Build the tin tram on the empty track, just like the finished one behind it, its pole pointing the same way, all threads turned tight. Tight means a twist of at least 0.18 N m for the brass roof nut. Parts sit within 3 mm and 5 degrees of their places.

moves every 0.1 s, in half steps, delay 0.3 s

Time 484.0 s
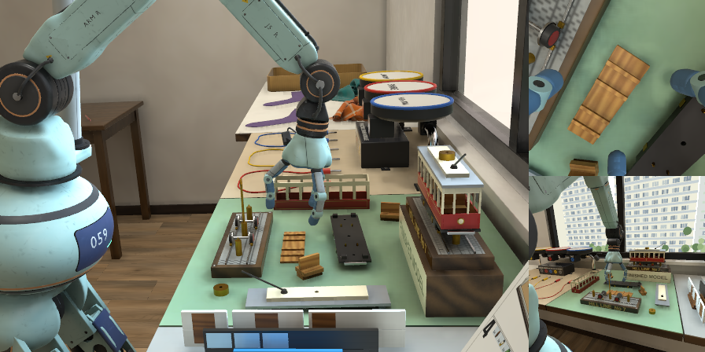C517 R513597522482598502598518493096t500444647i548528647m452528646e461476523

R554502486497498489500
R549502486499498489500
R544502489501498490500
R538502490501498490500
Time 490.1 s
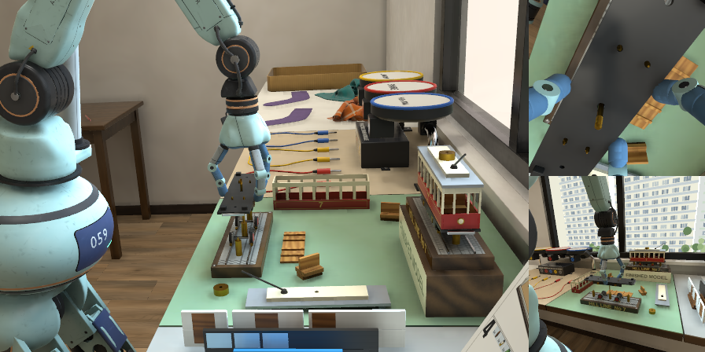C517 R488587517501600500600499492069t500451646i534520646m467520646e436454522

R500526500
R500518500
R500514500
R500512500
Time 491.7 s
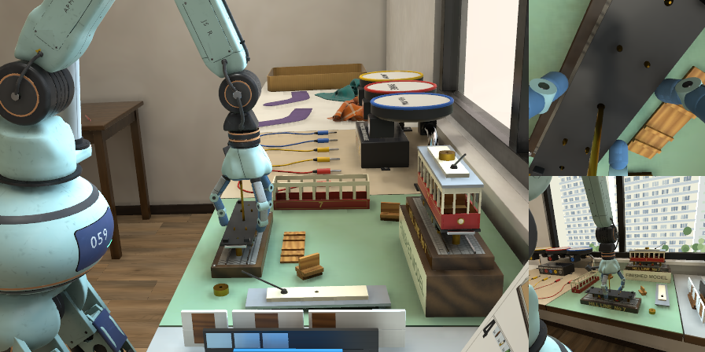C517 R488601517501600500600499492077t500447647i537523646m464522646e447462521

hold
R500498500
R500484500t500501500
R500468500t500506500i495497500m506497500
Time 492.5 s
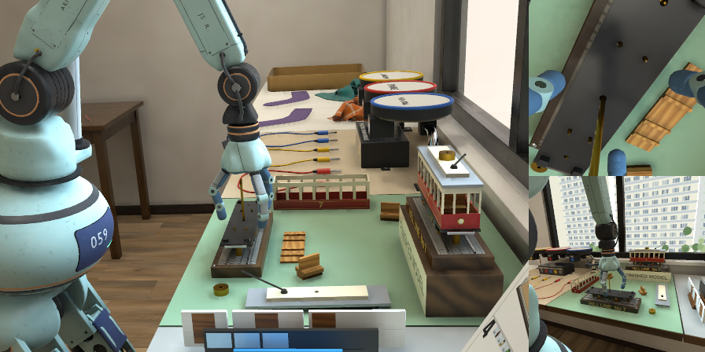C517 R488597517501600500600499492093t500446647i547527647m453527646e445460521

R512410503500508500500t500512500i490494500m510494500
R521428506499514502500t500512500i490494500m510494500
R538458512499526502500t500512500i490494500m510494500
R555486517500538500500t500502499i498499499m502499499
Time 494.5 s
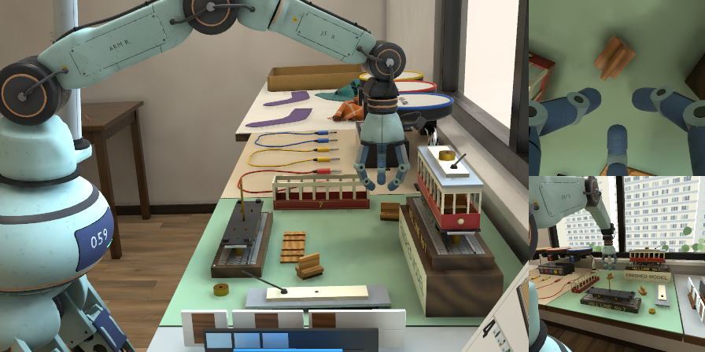C517 R557593542499600500479500402030t500477647i520511647m480512647e475500533

R502518501501500498500
hold
hold
hold
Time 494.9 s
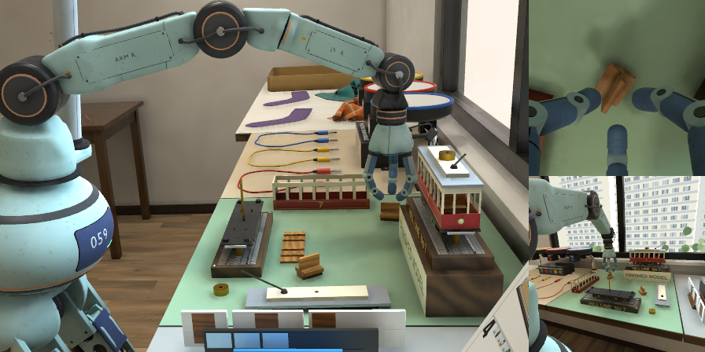C517 R561599543500600500470500405030t500477647i520511647m480512647e479511535

R502514501500502500500
R501528502t500502500i499500500m500499500
R499530502t500505498i495497498m504497498
R498524501t500506500i496498500m504497500
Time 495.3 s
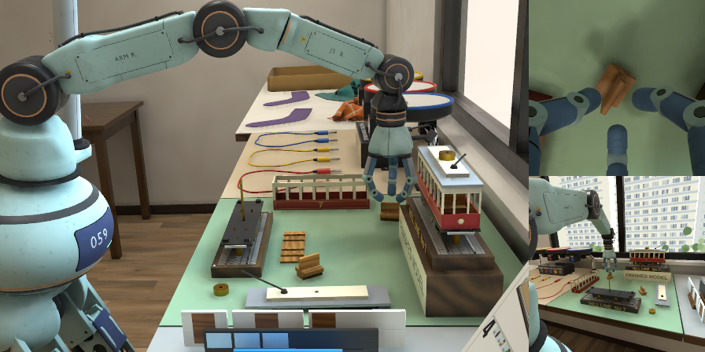C517 R561600543500600500470500405030t500477647i520511647m480512647e479511535

R498514499t500505500i496498500
Rt500504501i497499501m503499501
Rt500505500i496498500m504498500
Rt500506500i496497500m504498500
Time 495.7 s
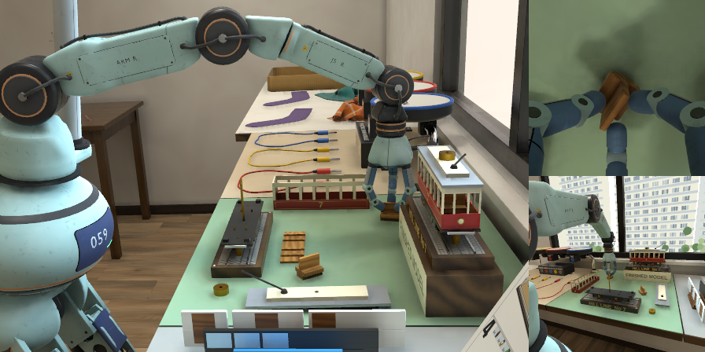C517 R561605544500600500469500405023t500481646i517510646m483510646e480514535

Rt500506500i496497500m504497500
Rt500506500i496497500m504497500
Rt500500499i500500499m505497500
Rm505497500
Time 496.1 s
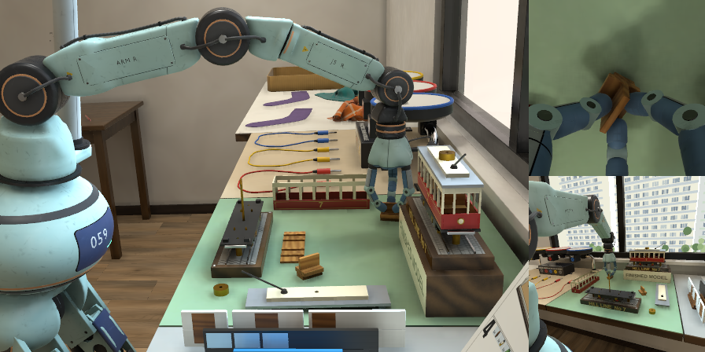C517 R561606544500600500469500405013t500487647i513508647m487508647e480515535

Ri501500499m506496499
Rt500504498i498498499m502498498
Rt500509497i493496497m505496496
Rt500512495i490493495m507494494
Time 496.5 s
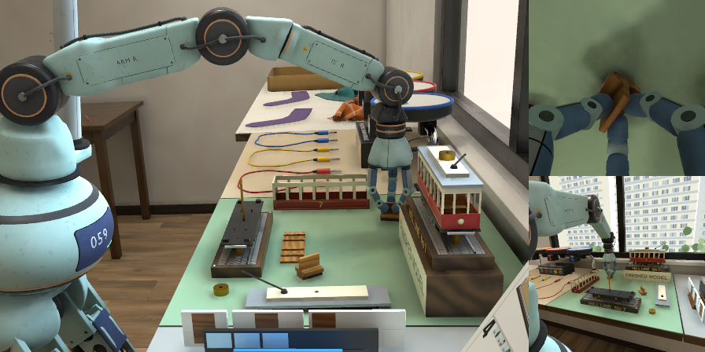C517 R561606544500600500469500405010t500487647i512508646m491506648e480515535

Ri490493495m508493494
R500498500i494493496m507492494
R500488500i496493497m506492495
R500476500
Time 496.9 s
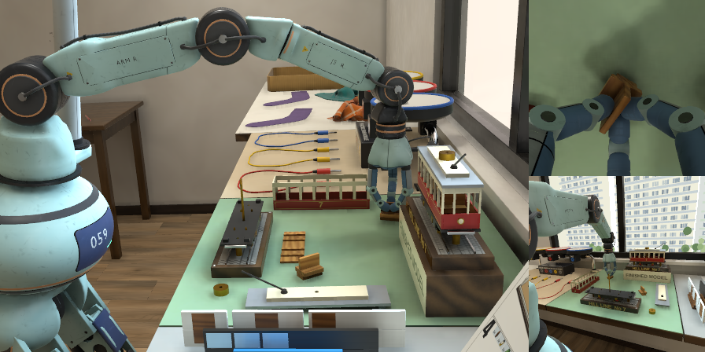C517 R561606544500600500469500405004t500489647i508507645m493506646e480515535

R502464501
R498460499m505491496
R484462498
R466468495500498500500
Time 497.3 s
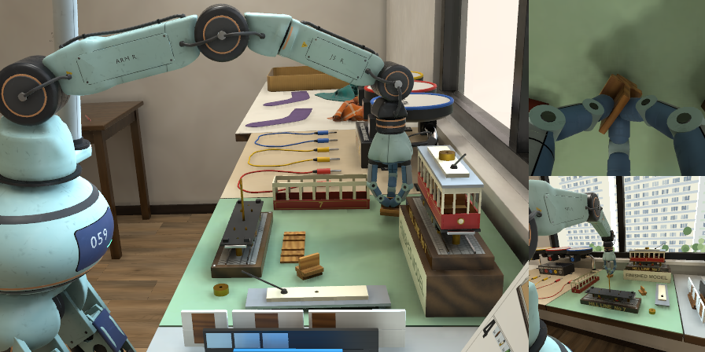C517 R561602544500600500469500405003t500489647i507506645m494506645e479513535

R440474492500494500500
R418480488500492500500
R402480486500492500500i497492497m504491496
R391478483499490502500
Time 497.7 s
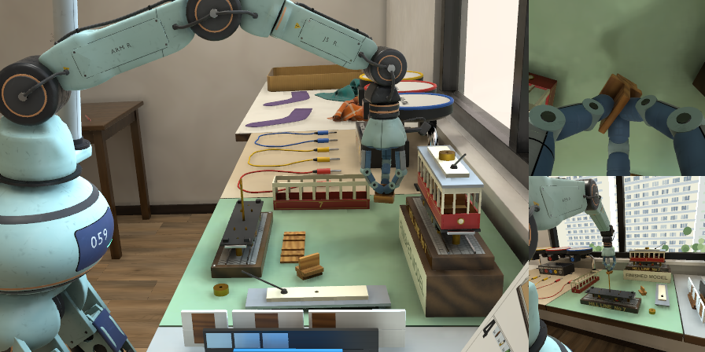C517 R556595543500600500470500405003t500489647i507506645m494506646e476503534

R386478484499490502500
R386480484499490502500
R384480483499490502500
R384478483499490502500i498493497m503491496
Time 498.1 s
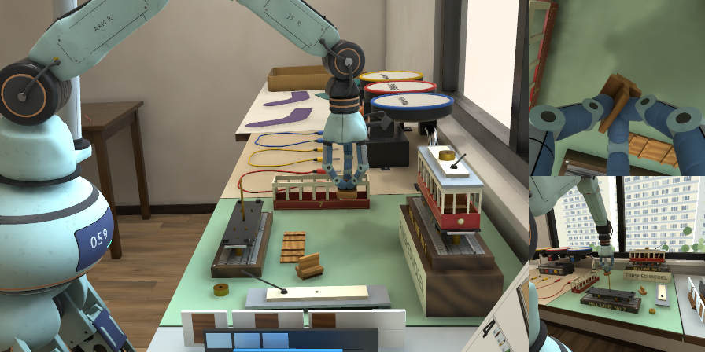C517 R534591539501600500477500403003t500488647i507506645m494505646e465481532

R384478483501490502500
R388480484501492502500
R400482485499492504500
R416486488499492504500
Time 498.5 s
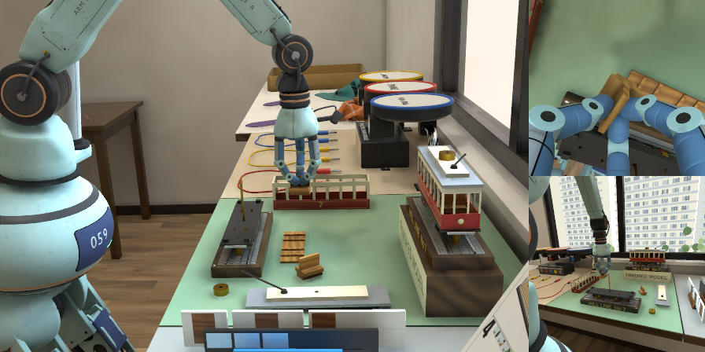C517 R510586535502600500484500401003t500488647i507505645m494505646e450464530

R438492492499494502500
R458500493t500511495i499492498m503491497
R481510495
R493518494
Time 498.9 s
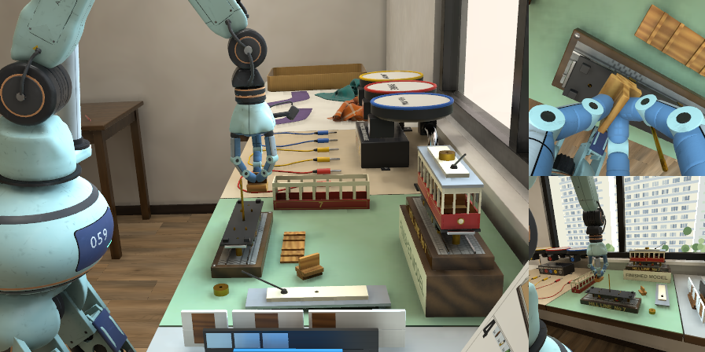C517 R489583532501600500490500400003t500488647i507505645m494505645e436454528

R499524489
R500522485i493495495m508494494
R499514489
hold
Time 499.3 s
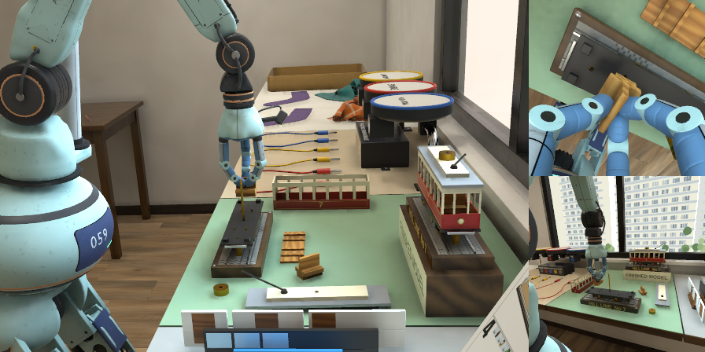C517 R485585531501600500491500400003t500488647i508505645m494505646e434452527

hold
R498508499509498498500
R497516497517498498500
R500518494515500498500
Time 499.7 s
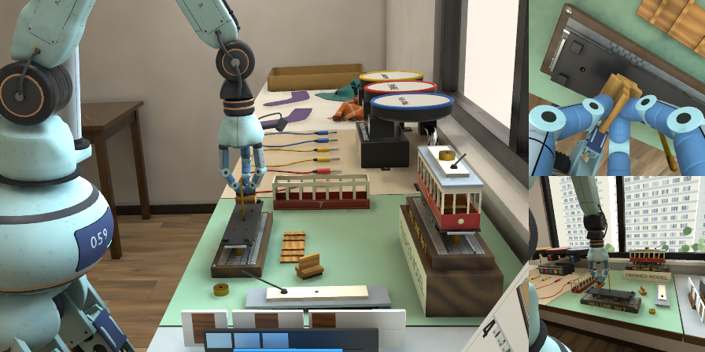C517 R485588529500600500491500400003t500489647i507506645m495506645e437454526

R501516496509500498500
R500516500504500499500
R498514501
hold
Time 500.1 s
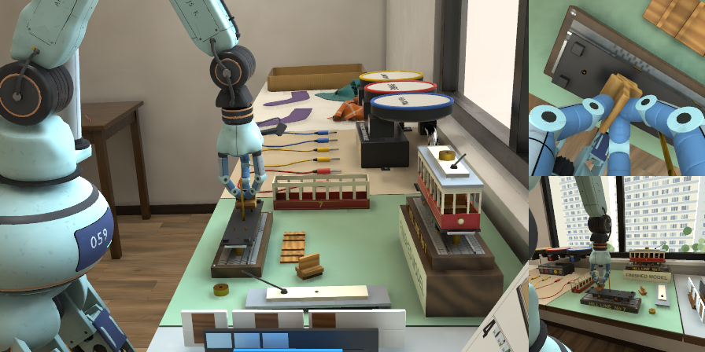C517 R485591528502600509491509401003t500489647i507506645m495506645e438455524

hold
hold
Rt500508496i495495497m506494496
Rt500502497i501499499m499498498
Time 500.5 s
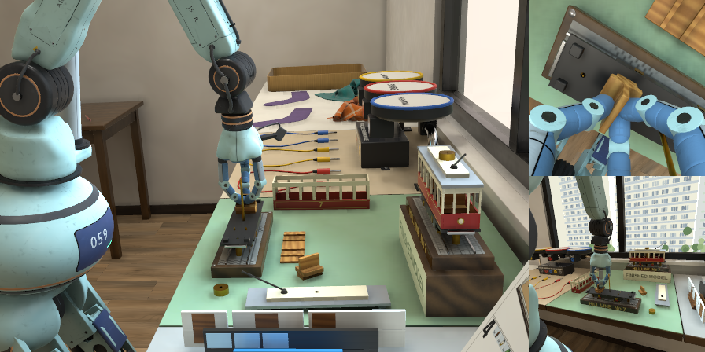C517 R485593529502599511491511401003t500489647i507506645m495506645e440456523

Rt500494499i508503501m491502501
Rt500492500i510504502m488504502
Rt500492500i511504502m488504502
Rt500496500i506502501m494503501
Ri502501501
hold
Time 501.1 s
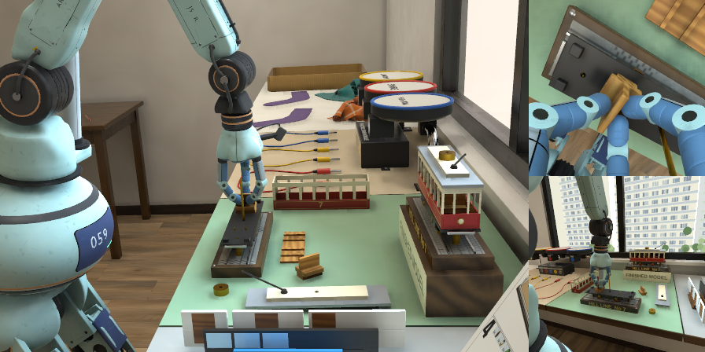C517 R485593529502599511491511401014t500484646i512508645m488507646e440456523

R500492500i499500500
R500474500
R500454500t500497500i502501500m498502500
R500436500
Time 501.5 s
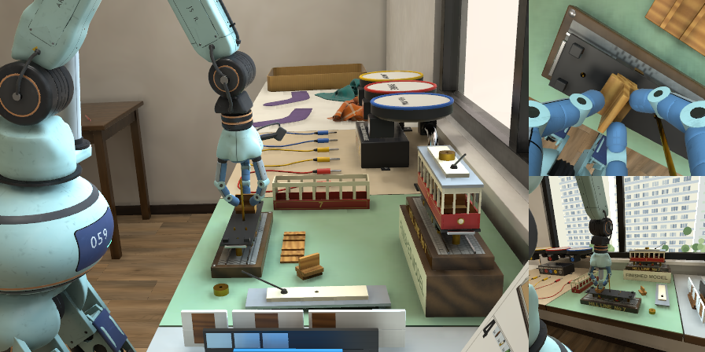C517 R485593529502599511491511401025t500480646i518510647m482510647e440456523

R502424499m498501500
R505416495500498500500
R510430484499494502500
R519458468498490501500
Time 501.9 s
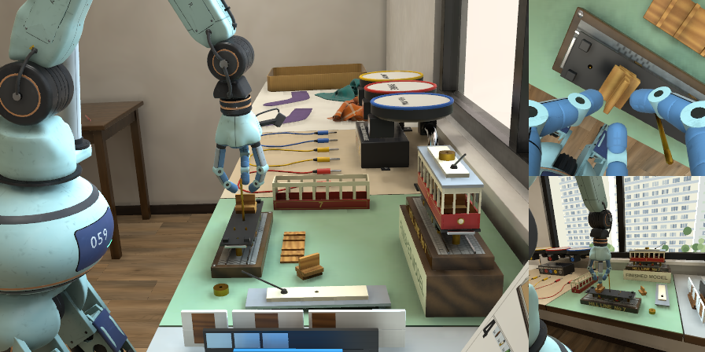C517 R485584529502599511491511401028t500478646i519511647m481511647e433452524

R533492449498482501500
R545520433496476501500
R553538419494470500500
R558544410494466500500
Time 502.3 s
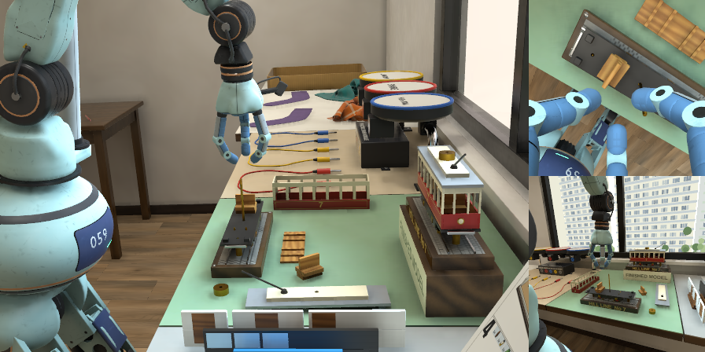C517 R487570525501600510496510401030t500477646i520511647m480511647e424448524

R561548405492466498500
R561550405492466498500
R558550408492466498500
R554548415493468496500
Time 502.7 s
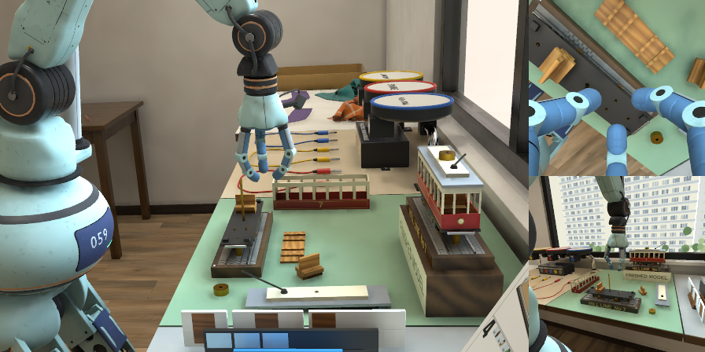C517 R498576509499600507517507402030t500477646i520511647m480511647e437455518

R543554433495474497500
R526564459497484497500
R513562481
R506548493499498498500
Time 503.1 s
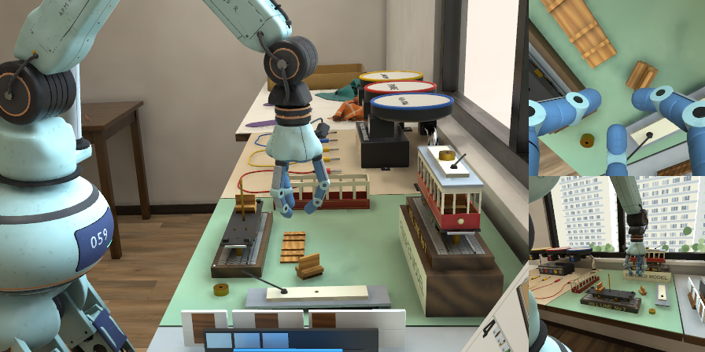C517 R511586489499600502540502409030t500477646i520511647m480511647e450467508

R500528500
R499512502
hold
R500500500
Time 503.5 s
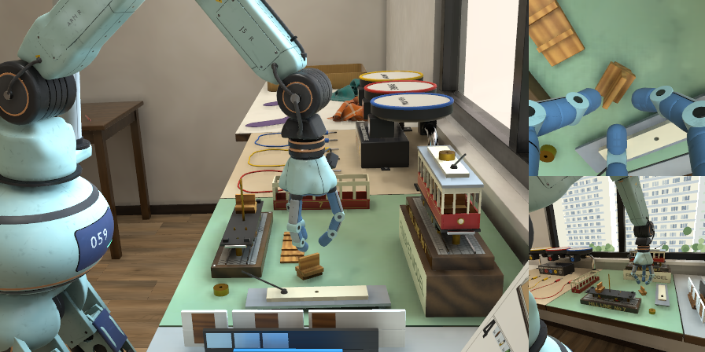C517 R515598483500600501547501412030t500477646i520511647m480511647e457475504

hold
hold
R500508500
R499518498
R499524498
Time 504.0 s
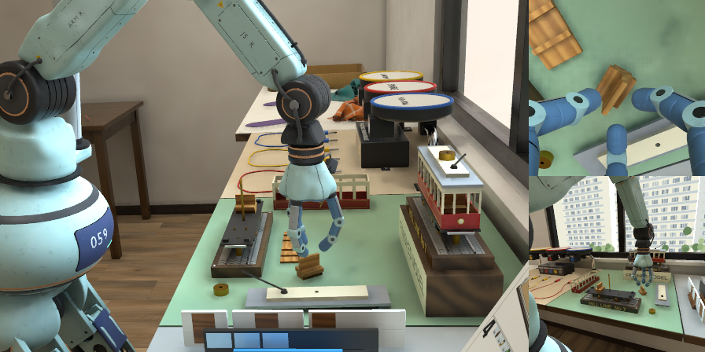C517 R515600483500600501547500412030t500477646i520511647m480511647e458476504

R500524500t500503500i498499500m502499500
R500520500498500499500t500503499i495497498m505497498
R500514500t500504500i495497500m504498500
R499508502t500504500i496498500m504498500
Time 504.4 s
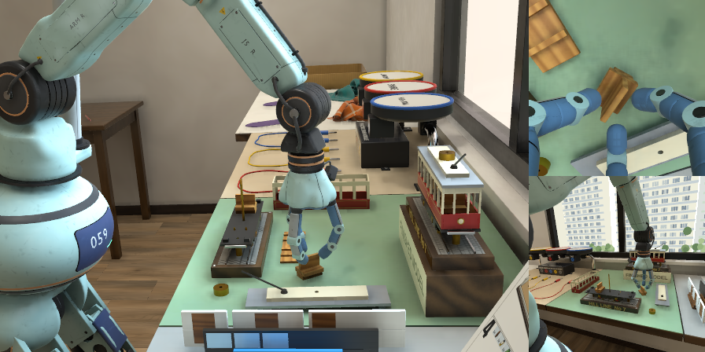C517 R515604483500600501547501412030t500477646i520511647m480511647e459478503

Rt500503501i497498501m503498501
R500500500t500504500i496498500m504498500
Rt500504500i495497500m504497500
Rt500505500i495497500m505497500
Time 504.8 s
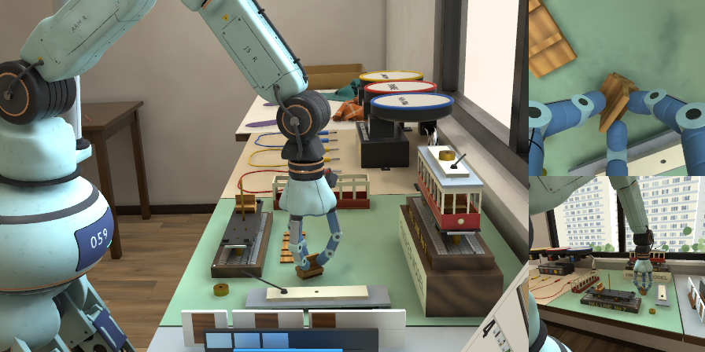C517 R515606483500600500547500412021t500481646i515509647m484509646e460480503

Rt500504500i495497500
Rt500500501i495497500m505497500
Rt500499500i499499500m505497500
Ri500500499m505496499
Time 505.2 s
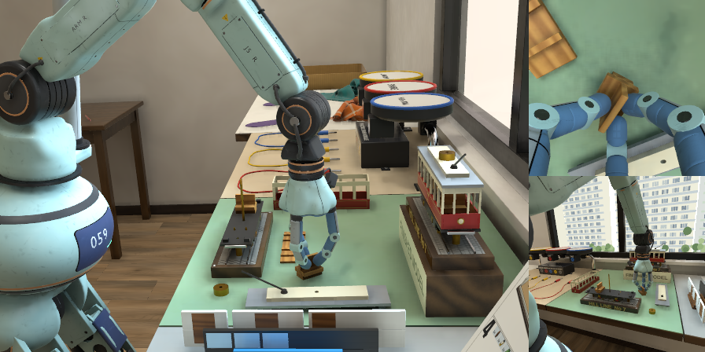C517 R515606483500600500547500412010t500486647i510506647m489506647e460480503

Rt500504498i496497498m502498498
Rt500508497i492495496m505497496
Rt500511496i488493494m509495494
Rt500511495i489493493m510494493
